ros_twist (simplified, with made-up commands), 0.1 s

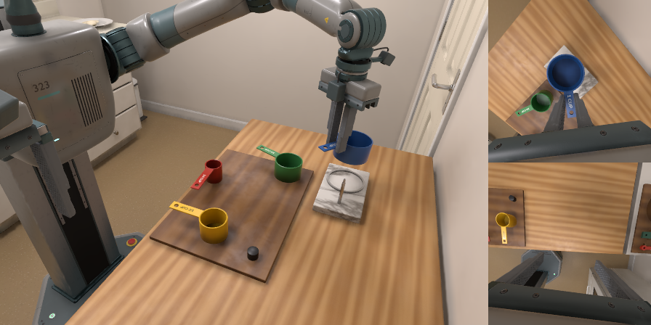R 467 -332 255, 0 0 -100, 0 -100 0, 128. L 721 244 164, 0 0 -100, 86 -51 -1, 21. Camera 841 -433 568, -39 72 -58, 88 48 1

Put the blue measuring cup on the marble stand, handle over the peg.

right_twist: {linear: {x: 0.000, y: 0.000, z: 0.000}, angular: {x: 0.00, y: 0.00, z: 0.00}}
right_gripper: {position: 0.128}
left_twist: {linear: {x: 0.067, y: -0.004, z: -0.036}, angular: {x: -0.05, y: -0.05, z: 1.24}}
left_gripper: {position: 0.000}
